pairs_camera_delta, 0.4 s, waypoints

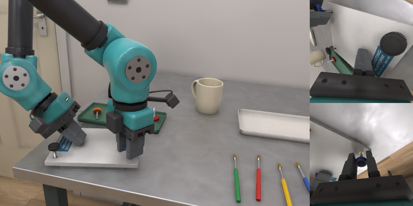R -53 97 620, -4 91 42, 64 34 -69, 24. L -180 82 680, 62 72 31, -78 56 26, 0. Camera 396, 3 -91 -41

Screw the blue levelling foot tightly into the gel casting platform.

R: position x=+0 y=-1 z=+0 rotation rx=+0.0 ry=-1.4 rz=-0.5 grip=+10 | L: position x=+0 y=+7 z=+4 rotation rx=-0.3 ry=-0.4 rz=+0.5
